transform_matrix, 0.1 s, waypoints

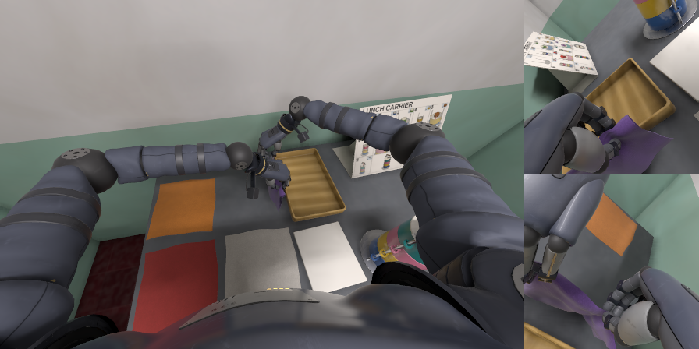R 575 -114 126, 1 -7 -100, -3 100 -7, 0, tips 16 46 121, 21 59 124, 4 57 124, -12 56 122, -28 58 109. L 434 -114 126, 8 -7 -100, -3 100 -7, 0, tips 15 -44 121, 21 -57 124, 4 -57 124, -12 -55 122, -28 -57 110. Base. Head -9 54. Camera 122 -11 656, 58 -9 -81, -15 -99 0
right matrix: -1.000 -0.029 0.005 0.575 -0.029 0.997 -0.065 -0.114 -0.003 -0.066 -0.998 0.126; gripper: 0.000; thumb: 0.016 0.046 0.121; index: 0.021 0.059 0.124; middle: 0.004 0.057 0.124; ring: -0.012 0.056 0.122; little: -0.028 0.058 0.109
left matrix: -0.997 -0.026 0.075 0.434 -0.031 0.997 -0.065 -0.114 -0.073 -0.067 -0.995 0.126; gripper: 0.000; thumb: 0.015 -0.044 0.121; index: 0.021 -0.057 0.124; middle: 0.004 -0.057 0.124; ring: -0.012 -0.055 0.122; little: -0.028 -0.057 0.110
base: 0.000 0.000 0.000
head: -0.150 0.950

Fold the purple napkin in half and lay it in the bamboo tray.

right matrix: -0.999 -0.032 0.002 0.576 -0.032 0.995 -0.091 -0.150 0.001 -0.091 -0.996 0.120; thumb: 0.017 0.053 0.118; index: 0.021 0.054 0.122; middle: 0.004 0.057 0.123
left matrix: -0.997 -0.025 0.075 0.436 -0.030 0.998 -0.064 -0.150 -0.073 -0.066 -0.995 0.120; gripper: 0.001; thumb: 0.016 -0.051 0.118; index: 0.021 -0.051 0.122; middle: 0.004 -0.055 0.123
head: -0.150 0.947
